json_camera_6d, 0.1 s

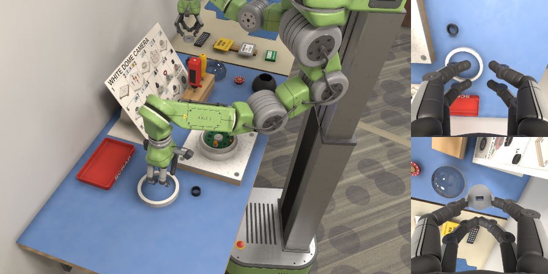R -69 -447 1580, -3 68 73, -100 -6 2, 36, tips 18 -25 146, 18 27 146, -18 3 146, -18 -6 146. L -122 113 1093, -2 69 73, -31 69 -66, 27, tips 19 22 147, 18 -22 146, -18 -21 146, -18 22 147. Base. Camera 1042, 2 -69 -72
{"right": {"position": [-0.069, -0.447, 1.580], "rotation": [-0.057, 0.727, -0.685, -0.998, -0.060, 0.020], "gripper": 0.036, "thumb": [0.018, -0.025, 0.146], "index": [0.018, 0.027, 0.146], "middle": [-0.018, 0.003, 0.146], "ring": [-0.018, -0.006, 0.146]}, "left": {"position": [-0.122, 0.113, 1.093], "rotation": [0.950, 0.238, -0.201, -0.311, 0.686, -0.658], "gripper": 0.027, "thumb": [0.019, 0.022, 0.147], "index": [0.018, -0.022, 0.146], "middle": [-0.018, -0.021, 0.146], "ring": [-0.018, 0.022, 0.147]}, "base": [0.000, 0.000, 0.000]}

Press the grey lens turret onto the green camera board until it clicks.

{"right": {"position": [-0.094, -0.422, 1.524], "rotation": [0.220, 0.706, -0.673, -0.975, 0.146, -0.166], "gripper": 0.021, "thumb": [0.018, 0.005, 0.132], "index": [0.018, -0.017, 0.123], "middle": [-0.018, -0.036, 0.115], "ring": [-0.018, 0.033, 0.117]}, "left": {"position": [-0.122, 0.114, 1.093], "rotation": [0.950, 0.238, -0.201, -0.311, 0.686, -0.658], "gripper": 0.027, "thumb": [0.019, 0.023, 0.146], "index": [0.018, -0.022, 0.146], "middle": [-0.018, -0.021, 0.146], "ring": [-0.018, 0.021, 0.147]}, "base": [0.000, 0.000, 0.000]}
